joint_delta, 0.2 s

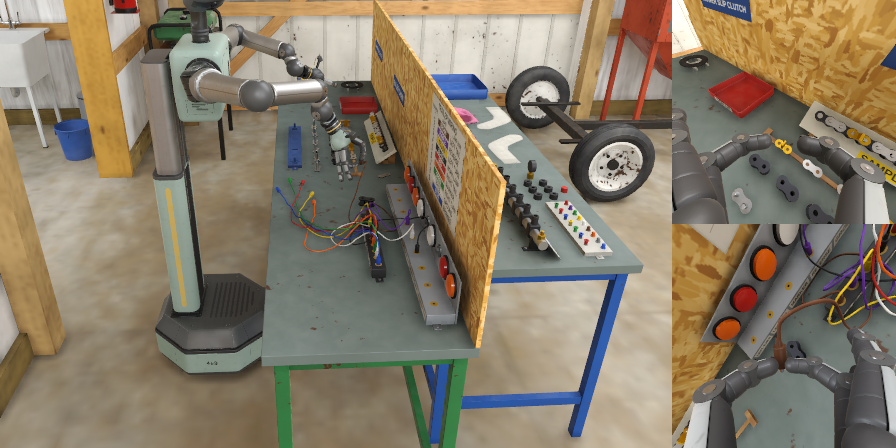R joints 104 57 -110 113 -64 -28 -76, 619 -310 184, 57 -10 -81, -67 -63 -39, 6, tips 0 -15 132, 23 77 146, 0 9 132, -23 86 142. L joints 65 87 -76 125 -42 -63 -134, 562 516 228, 73 50 -47, 57 -82 1, 25, tips 0 23 129, 23 -102 129, 0 -20 131, -23 -103 129. Torso joints 822. Base. Camera 420 -2284 1057, 5 87 -49, 100 -6 0

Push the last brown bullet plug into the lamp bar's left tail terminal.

R513542509530486579552494t500526477i500500500m500465464r500503498 L501499501500496500503501t500500500i500500500m500500500r500500500 T499 B500500500
